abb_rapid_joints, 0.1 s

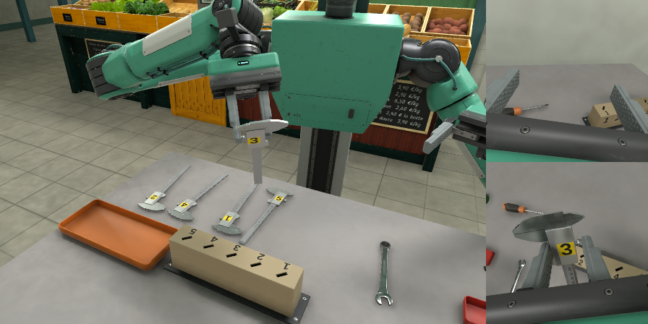R joints 88 36 -63 115 -115 84 57, 615 -72 1173, 63 33 -70, 36 -93 -12, 35. L joints 24 38 2 135 -126 63 10, 567 245 1153, 84 -52 -14, -52 -85 2, 110. Torso joints 609. Camera 1086 63 1406, -82 -26 -50, -30 95 0
T_ROB_R: MoveAbsJ [88.4,36.0,-63.5,114.7,-114.8,83.5,56.5], vmax, fine, tool0;
T_ROB_R: g_MoveTo 35.3;
T_ROB_L: MoveAbsJ [24.1,38.2,1.8,134.9,-126.0,63.1,9.8], vmax, fine, tool0;
T_ROB_L: g_MoveTo 110.0;
Set_torso [609.1];

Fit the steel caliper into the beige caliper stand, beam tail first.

T_ROB_R: MoveAbsJ [84.8,40.9,-62.0,118.5,-120.6,75.0,52.6], vmax, fine, tool0;
T_ROB_R: g_MoveTo 0.0;
T_ROB_L: MoveAbsJ [24.0,38.2,1.8,134.9,-126.1,63.0,9.8], vmax, fine, tool0;
